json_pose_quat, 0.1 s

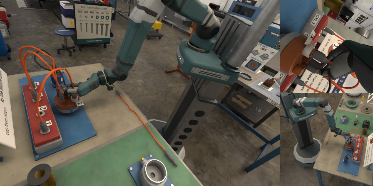R 630 341 967, 96 -8 -28, 8 100 1, 3, tips 13 36 125, 21 54 125, 4 53 126. Base. Camera 356 800 1403, -6 -77 -63, -97 -10 21
{"arm": {"position": [0.630, 0.341, 0.967], "rotation": [0.600, 0.037, 0.799, -0.021], "gripper": 0.003, "thumb": [0.013, 0.036, 0.125], "index": [0.021, 0.054, 0.125], "middle": [0.004, 0.053, 0.126]}, "base": [0.000, 0.000, 0.000]}

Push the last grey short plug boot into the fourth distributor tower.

{"arm": {"position": [0.630, 0.341, 0.956], "rotation": [0.593, 0.034, 0.804, -0.024], "gripper": 0.000, "thumb": [0.016, 0.044, 0.122], "index": [0.021, 0.051, 0.123], "middle": [0.004, 0.048, 0.124]}, "base": [0.000, 0.000, -0.001]}
